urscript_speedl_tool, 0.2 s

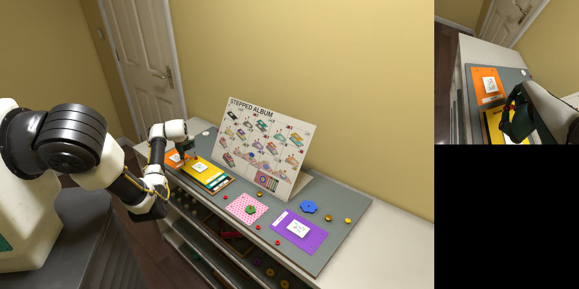R -201 669 926, 0 100 0, 1 0 100, 3, tips 18 34 105, 19 60 107, 6 44 65, -10 41 58, -21 41 53. Base. Camera 1558, -5 56 83, 100 8 0

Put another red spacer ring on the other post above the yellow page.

speedl(in_tool([0.000, 0.000, 0.027, 0.00, 0.00, 0.00]), a=5)
rq_move(255)
set_thumb([0.000, 0.000, 0.000])
set_index([0.000, 0.000, 0.000])
set_middle([0.000, 0.000, 0.000])
set_ring([0.000, 0.000, 0.000])
set_little([0.000, 0.000, 0.000])
set_base([0.000, 0.000, 0.00])
